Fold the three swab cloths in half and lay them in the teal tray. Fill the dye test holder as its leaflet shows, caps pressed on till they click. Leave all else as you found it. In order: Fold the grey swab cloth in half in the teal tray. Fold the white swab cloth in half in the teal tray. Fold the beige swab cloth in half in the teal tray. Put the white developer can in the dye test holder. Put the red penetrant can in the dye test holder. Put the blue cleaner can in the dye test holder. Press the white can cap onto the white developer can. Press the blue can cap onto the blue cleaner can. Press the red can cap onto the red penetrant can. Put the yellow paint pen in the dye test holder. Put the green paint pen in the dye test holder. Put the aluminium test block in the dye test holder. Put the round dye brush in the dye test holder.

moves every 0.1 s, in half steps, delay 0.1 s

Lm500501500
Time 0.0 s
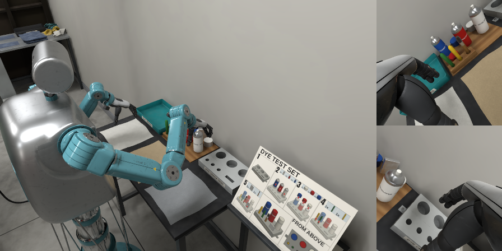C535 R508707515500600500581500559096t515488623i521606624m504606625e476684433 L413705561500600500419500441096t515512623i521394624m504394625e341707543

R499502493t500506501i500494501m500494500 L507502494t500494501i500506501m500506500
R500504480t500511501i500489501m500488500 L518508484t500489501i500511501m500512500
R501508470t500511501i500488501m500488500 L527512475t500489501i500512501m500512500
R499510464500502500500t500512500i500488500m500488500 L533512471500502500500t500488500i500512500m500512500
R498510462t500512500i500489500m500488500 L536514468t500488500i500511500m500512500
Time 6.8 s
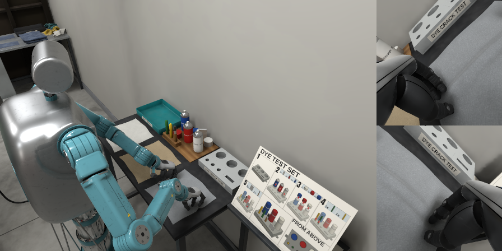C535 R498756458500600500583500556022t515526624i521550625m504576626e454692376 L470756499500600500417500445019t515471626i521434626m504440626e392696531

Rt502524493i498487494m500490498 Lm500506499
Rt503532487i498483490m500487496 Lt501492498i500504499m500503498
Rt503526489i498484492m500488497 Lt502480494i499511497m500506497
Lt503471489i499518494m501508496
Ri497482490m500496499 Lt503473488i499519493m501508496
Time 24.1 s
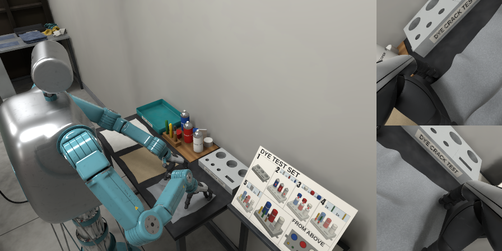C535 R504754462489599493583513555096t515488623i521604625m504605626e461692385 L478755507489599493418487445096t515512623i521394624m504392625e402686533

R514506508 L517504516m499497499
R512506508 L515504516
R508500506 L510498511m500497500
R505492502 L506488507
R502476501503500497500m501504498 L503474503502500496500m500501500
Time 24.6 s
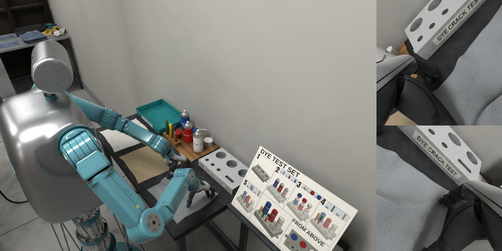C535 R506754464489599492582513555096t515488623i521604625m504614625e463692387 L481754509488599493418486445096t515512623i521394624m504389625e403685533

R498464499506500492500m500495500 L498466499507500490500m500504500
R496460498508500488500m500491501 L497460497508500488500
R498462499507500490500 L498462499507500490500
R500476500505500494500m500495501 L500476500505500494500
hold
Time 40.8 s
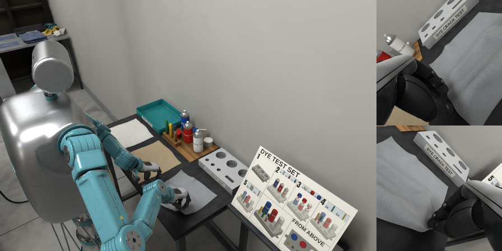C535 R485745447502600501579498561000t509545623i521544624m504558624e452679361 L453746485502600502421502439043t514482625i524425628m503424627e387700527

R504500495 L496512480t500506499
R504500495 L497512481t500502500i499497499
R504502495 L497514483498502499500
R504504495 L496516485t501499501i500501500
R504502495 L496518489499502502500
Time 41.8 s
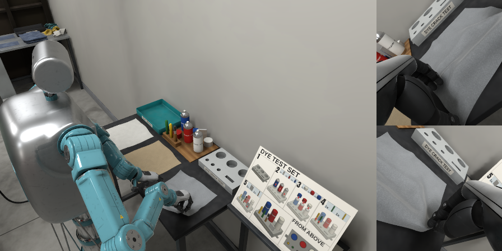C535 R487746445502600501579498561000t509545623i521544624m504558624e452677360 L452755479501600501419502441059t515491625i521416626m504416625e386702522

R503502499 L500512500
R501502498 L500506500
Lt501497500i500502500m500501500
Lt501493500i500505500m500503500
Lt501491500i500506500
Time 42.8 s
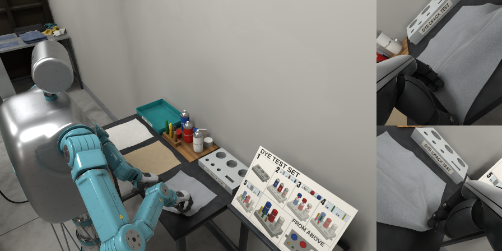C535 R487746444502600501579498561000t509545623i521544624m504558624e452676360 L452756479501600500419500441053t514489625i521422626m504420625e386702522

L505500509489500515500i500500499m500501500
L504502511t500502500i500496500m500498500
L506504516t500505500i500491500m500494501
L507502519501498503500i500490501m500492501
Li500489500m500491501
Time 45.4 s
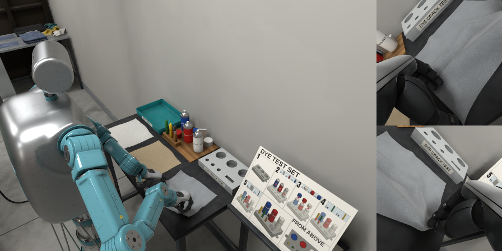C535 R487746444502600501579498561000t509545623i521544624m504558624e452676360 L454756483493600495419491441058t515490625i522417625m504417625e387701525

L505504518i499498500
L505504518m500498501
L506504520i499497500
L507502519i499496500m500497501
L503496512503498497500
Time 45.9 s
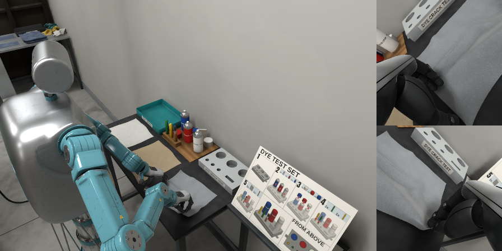C535 R487746444502600501579498561000t509545623i521544624m504558624e452676360 L456756487493600495419491441057t515490625i521418625m505418625e387700528

L500490504505498494500
L499484493509500491500i500499500
L499482488509500489500i501501500m500501500
L500488489506500492500
hold
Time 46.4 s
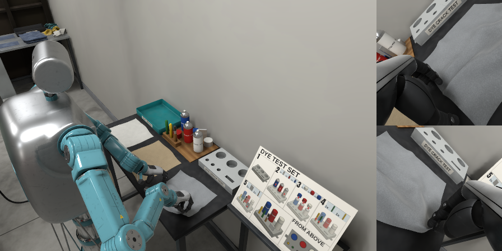C535 R487746444502600501579498561000t509546623i521544623m504558624e452676360 L456752487500600500419501441060t515490625i521415625m504415626e387701527

Li500501500m500501499
hold
L498500499t500498500i500503500m500504500
L499500493t500496500i500504500m500504500
L497502488t500501500i500501500m499500500
L497502483t501492499i500506499m500502499
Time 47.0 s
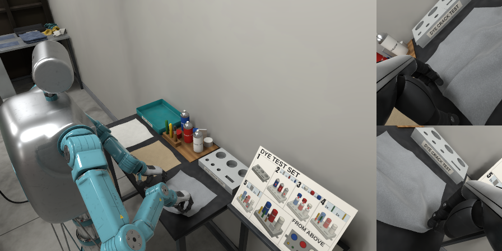C535 R487746444502600501579498561000t509546623i521544623m504558624e452676360 L456752485501600501420501441054t515488625i521419625m504419625e387701526

L497502481t500498500i500502500m500501500
L496500479t501494500i500504500m500503500
L495500476t500501500i500499500m500501500
L495502476i500499500
L495502476
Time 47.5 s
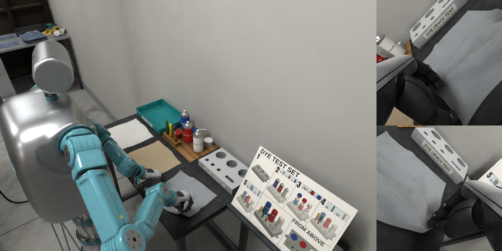C535 R487746444502600501579498561000t509546623i521544623m504558624e452676360 L455753480501600501420501441048t515484624i521422625m504421625e388701521

L496504479e505498489
L498508486
L500512491
L498516495
L498516499
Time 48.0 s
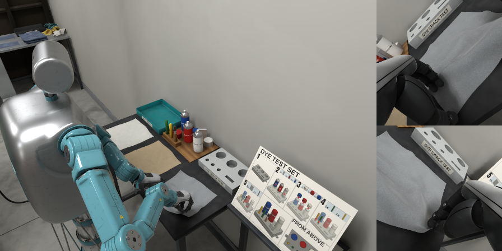C535 R487746444502600501579498561000t509546623i521544623m504558624e452676360 L454755476501600501420501441050t515486624i521421625m504421625e388701518

L500514500
hold
hold
hold
Lt500495500i500505500m500504500
L499504502
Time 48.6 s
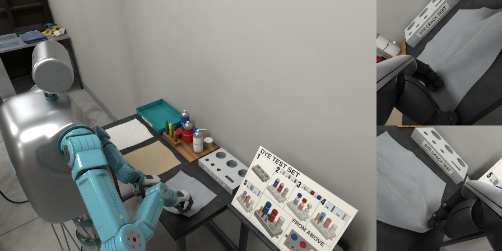C535 R487746444502600501579498561000t509546623i521544623m504558624e452676360 L454756476501600501420501441049t515486624i521421625m504421625e388702518

Li500505500
L501506503500500500500t501495500i500505500m500504500
Lm500504500
Li500505500m500504500
L499506502t501494500i500505500m500504500
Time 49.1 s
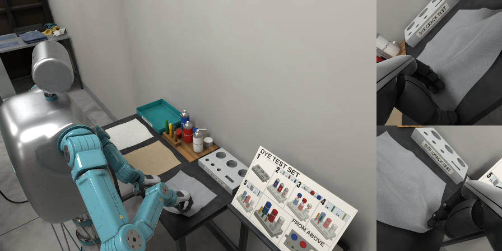C535 R487746444502600501579498561000t509546623i521544623m504558624e452676360 L454756476501600500419501441043t514484625i521426625m504426625e388702518

Li500505500m500504501
Li500506500m500504501
Lt500494500i500502500m500505500
Lt500494500m500506500
Lt500494500m500503500
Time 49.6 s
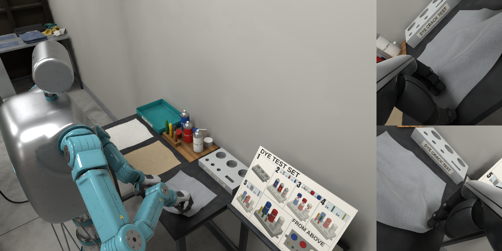C535 R487746444502600501579498561000t509546623i521544623m504558624e452676360 L455756476501600501419502441035t515480625i521429626m504431626e388702518

Lt500493500m500500499
Lt500493499
Lt500493500
Lt500493499
hold
Lt501492499
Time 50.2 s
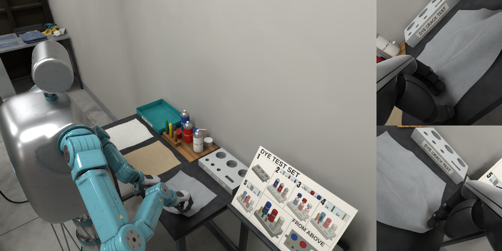C535 R487746444502600501579498561000t509546623i521544623m504558624e452676360 L454756475501600500419501441030t515475625i521428626m504431625e388702518

hold
Lm500499501
Lt500494500
hold
Lt500493499
Lt500492499
hold
Lt501492499
Lt501491499
Lt501490499
hold
Lt501489498
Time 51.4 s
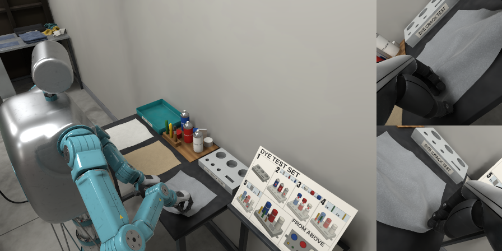C535 R487746444502600501579498561000t509546623i521544623m504558624e452676360 L454756475501600500419500441024t514469626i521429626m504430626e388702518

Lt501488498
Lt501486498
hold
Lt501487498
Lt501487498
Lt501489497i500503499m500501499
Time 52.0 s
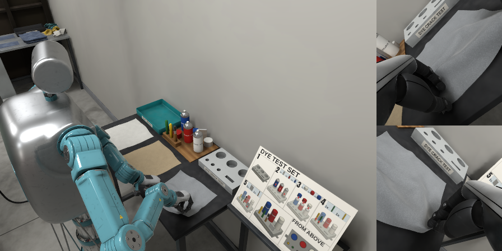C535 R487746444502600501579498561000t509546623i521544623m504558624e452676360 L454756475501600500419500441020t514465627i521429626m504430626e388702518

Lt501486496i500508499m500505499
Lt502482495i500510499m500506499
Lt502485495i500508499
Li500504499
hold
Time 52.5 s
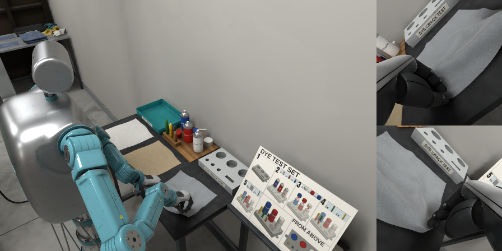C535 R487746444502600501579498561000t509546623i521544623m504558624e452676360 L454756475501600500419501441001t515452624i521436625m504436625e388702518

hold
R502494501501502498500 L498496504
R502488501501504498500 L499486506
R501484503503504499500 L501478507501500498500
R503482503503502497500 L502474505
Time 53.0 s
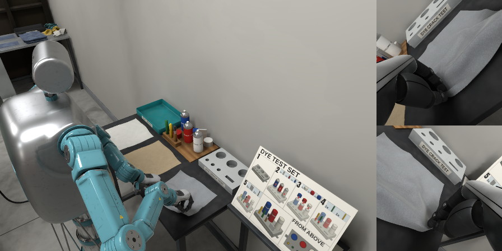C535 R487744444503600502580496560000t509546623i521544623m504558624e452676359 L454754476502600501420502441000t515450623i521436625m504436624e388701519

R505480504 L504470506503500499500
R506478505502500496500 L505468509503500499500
R506476507502500495500 L506468511
R506476507 L507468514502500496500e510490518
R507476508503502497500 L510466518504500495500
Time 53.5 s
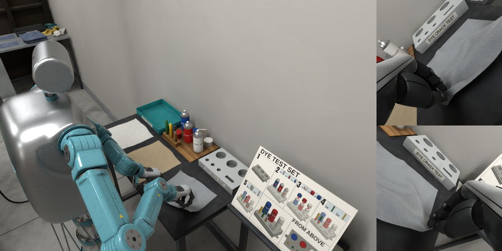C535 R489738446507600504580492559000t509546623i521544623m504558624e453674359 L456745479504600502419504441000t515449623i521436625m504436624e390700522

R509476509504500495500 L511466520504500495500
R509476509504500495500 L511466520503500497500
R511474509502500495500 L512466521503500497500
R515476511502500495500 L514466522504500495500
R515476511504500495500 L514466522504500495500
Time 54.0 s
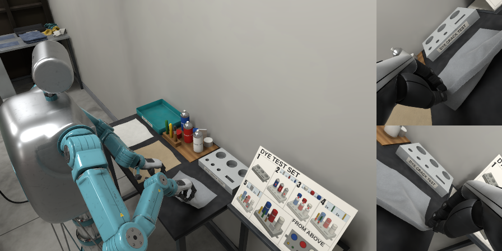C535 R492731449511599507580487559000t509546623i521544623m504558624e455673359 L459736485508600506420509441000t515449622i521436625m504436624e392697526

R515476511504500495500 L517468521504500495500
R514476513 L519468522505500494500
R514478513503500497500 L519470522503500493500
R515480511504500495500 L519470522502500495500e514482517
R515480511502500495500 L518472519504500495500e521474521
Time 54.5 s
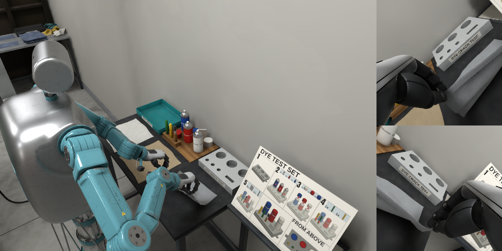C535 R496725452514598511579482558000t509546623i521544623m504558624e456673360 L464727490513599509420516442000t515449622i521436625m504436624e395694530

R515478511502500495500 L518472519504500495500e525470522
R513482510 L516474518504500495500e518476519
R512482508503500497500 L514476517504500495500e511484514
R510484507503500497500 L512478517504498495500
R510484507502500496500 L512480517
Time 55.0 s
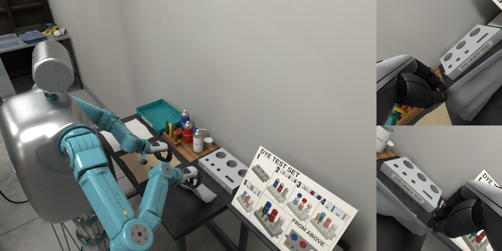C535 R499720455518598514579478558000t509546623i521544623m504558624e458674362 L469721495517598513421521442000t515449623i521436625m504436624e399688534

R510486507502500496500 L511482514502500496500e508486512
R509490504 L509484513502500496500e509482513
R505494502501500498500 L505490509
hold
hold
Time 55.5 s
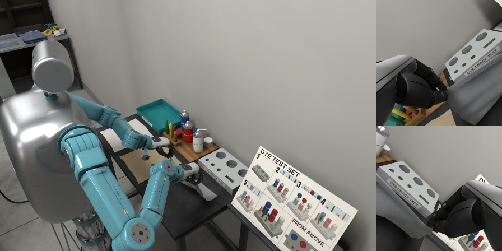C535 R501717456519597515578476558000t509546623i521544623m504558624e459674363 L471717497519597514422524442000t516449623i521435625m504436624e401686536

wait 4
R504490500501500498500 L502490505503500499500
R509478504502500496500 L507478508503500497500e513480510
R512470508502500496500 L510470511503500497500e521468516
R512466508502500496500 L509466513504498495500e518470515
R513462510502500495500 L509462513502498495500e512476512
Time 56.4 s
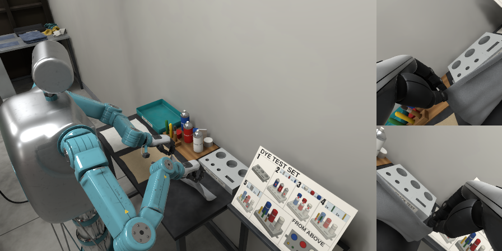C535 R502713458521596516578473557000t509546623i521544623m504558624e461673363 L473712499521596516422527443000t516449623i521435625m504436624e404680539

R513460510502500495500t510529485 L512460512502500495500e514470513
R513458510503500493500 L513458515504500495500e519460517
R514454513505500494500 L512456517504500495500e517462516
R511456518504500495500 L510456522504500495500e512460521
R507456523502500495500 L506456527505500494500e510456526
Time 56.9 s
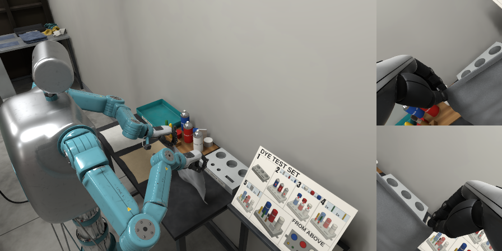C535 R506701461526594520576467556000t509546623i521544623m504558624e465673366 L476701502526595519423532444000t516449623i521435625m504436624e408671543

R500460529503500493500 L499458532505500494500e501464531
R493462534505502494500 L494462539504500495500e492476533
R488466541504502495500 L487466544504500495500e482482540
R483470547502502495500 L481470551502500495500e475486546
R477474551502502495500 L477474556502500495500e471488550
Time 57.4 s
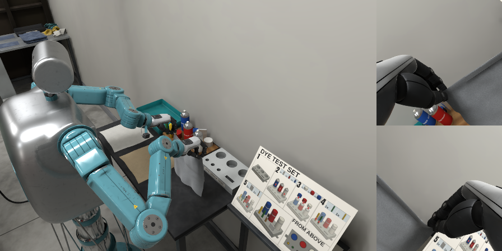C535 R505691471531592523575461554000t509546623i521544623m504558624e469680379 L475691512531592522425539446000t516449623i521435625m504436624e405664553

R474478552502500495500 L475478557503500497500
R472482553502500496500 L473482556503500497500
R470486552 L470486557
R467492553501500498500 L467492558
R465496552 L466496557e448492547
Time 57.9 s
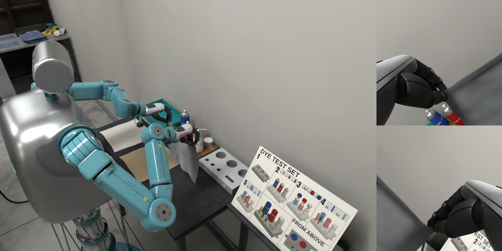C535 R498686485534591524574458553000t509546623i521544623m504558624e472689399 L468685526534591524426542447000t516449623i521435625m504436624e395662566

R465498552 L465498554e447490544
R465500552 L463500553e444492543
R464502550 L465502554e443494540
R465500548 L465500554
R468500547 L466498551
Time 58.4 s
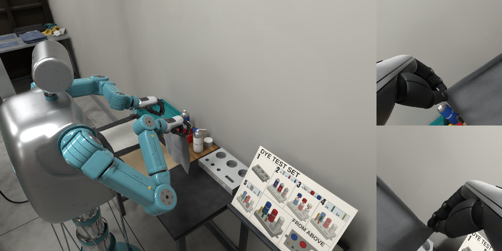C535 R488685499534591525574458552000t509546623i521544623m504558624e470693417 L459685541534591524426542448000t516449623i521435625m504436624e380660577

R468500547e493500558 L467500549
R469500545 L470502548
R470500541 L471500546500500500500
R474500539 L471500544
R475500537 L473500540
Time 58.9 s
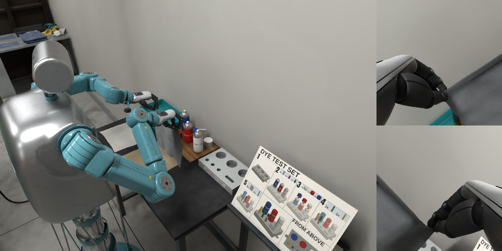C535 R480685511535591525574458553000t509546623i521544623m504558624e468693431 L451685553534591524426542448000t516449623i521435625m504436624e365658583

R475500535 L474500539
R479502532 L477500536
R481502527 L479500532
R483500523 L481502527
R490500513 L488502517
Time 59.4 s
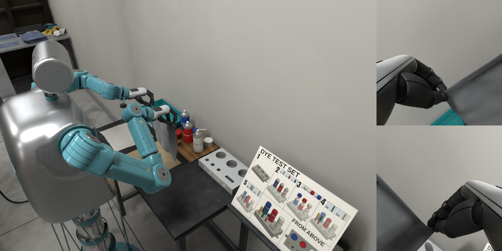C535 R474685520534591525574458553000t509546623i521544623m504558624e464693440 L445685562534591524426542448000t516449623i521435625m504436624e354656585

hold
hold
R503502499
hold
hold
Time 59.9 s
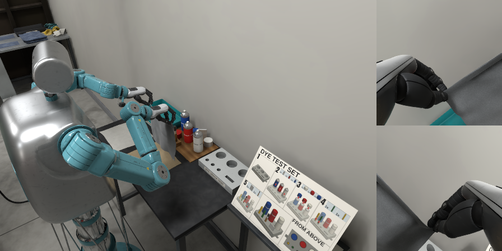C535 R473685521535591525574457553000t509546623i521544623m504558624e464693441 L444685563534591524426542448000t516449623i521435625m504436624e353656586

E512500
E536499
E569497
E600496
E626495
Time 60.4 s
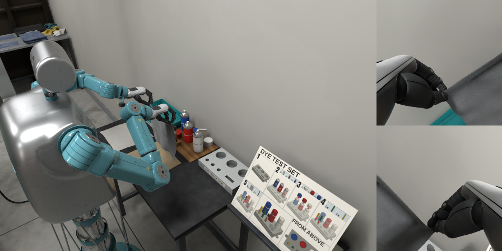C535 R473685521535591525574457553000t509546623i521544623m504558624e464693441 L444685563534591524426542448000t516449623i521435625m504436624e353656586

E641495
L500500503 E644495
E636495
E616495
E586497
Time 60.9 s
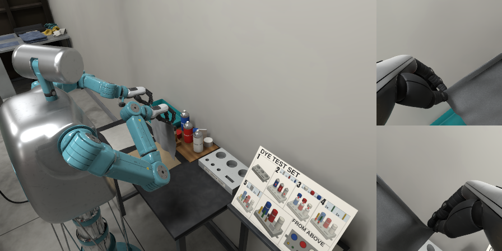C535 R473685521535591525574457553000t509546623i521544623m504558624e464693441 L444685563534591524426542448000t516449623i521435625m504436624e353656586

E551498
hold
hold
hold
hold
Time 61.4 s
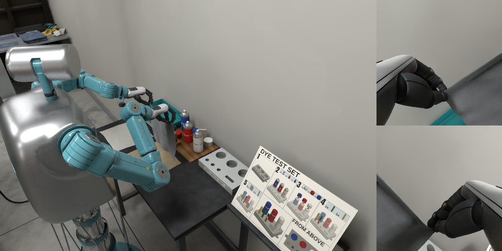C535 R473685521535591525574457553000t509546623i521544623m504558624e464693441 L444685563534591524426542448000t516449623i521435625m504436624e353656586

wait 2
E498500
E483500
E455500
E421500
E392500
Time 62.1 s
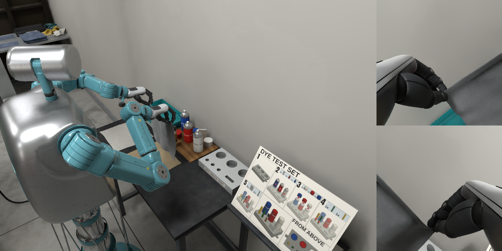C535 R473685521535591525574457553000t509546623i521544623m504558624e464693441 L444685563534591524426542448000t516449623i521435625m504436624e353656586

E372500
E367500
E376500
E399500
E432500
